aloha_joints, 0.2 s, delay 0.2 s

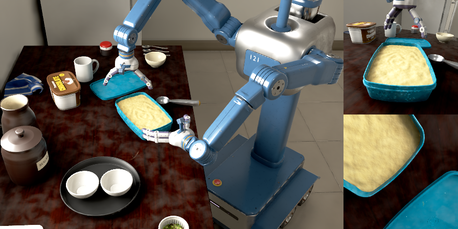R joints 154 38 97 -42 -58 63, 509 -422 88, -1 -1 -100, 54 -84 0, 126, tips 0 -97 131, 12 94 133, -12 95 133. L joints 105 -15 54 85 -87 -40, 594 -136 92, -26 -95 -16, -96 26 0, 126, tips 0 92 134, 12 -90 135, -12 -90 136. Torso joints 556. Camera 1458 616 1020, -61 -51 -61, -66 75 3
[1.835, -0.261, 0.941, 1.486, -1.516, -0.699, 1.00, 0.000, 0.092, 0.134, 0.012, -0.090, 0.135, -0.012, -0.090, 0.136, 2.683, 0.671, 1.699, -0.731, -1.004, 1.108, 1.00, 0.000, -0.097, 0.131, 0.012, 0.094, 0.133, -0.012, 0.095, 0.133, 0.556]

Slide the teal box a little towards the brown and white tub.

[1.835, -0.262, 0.940, 1.486, -1.516, -0.699, 1.00, 0.000, 0.092, 0.134, 0.012, -0.091, 0.135, -0.012, -0.091, 0.136, 2.637, 0.343, 1.692, -0.368, -0.933, 0.525, 1.00, 0.000, -0.097, 0.131, 0.012, 0.095, 0.133, -0.012, 0.096, 0.132, 0.556]
